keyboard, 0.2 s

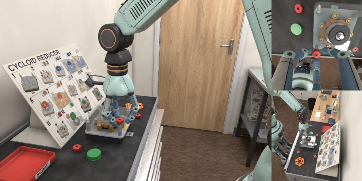R -51 326 577, 0 100 0, 65 0 76, 35, tips 0 -25 146, 22 13 146, -22 12 146. Base. Camera 1380, 0 37 93, 100 0 0

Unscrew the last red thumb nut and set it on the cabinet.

> x8 thumb 0 2 0 index -2 -1 0 middle 2 -1 0
